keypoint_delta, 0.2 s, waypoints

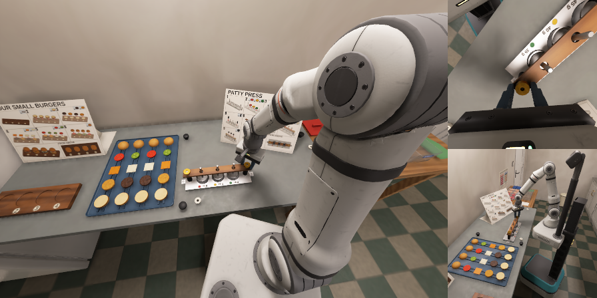R 108 583 373, 0 100 0, -84 0 54, 36. Base. Head 15 52. Camera 684, 0 78 62, 100 0 0

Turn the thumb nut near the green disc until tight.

R501499500484500518514501481 B500500500 E496500
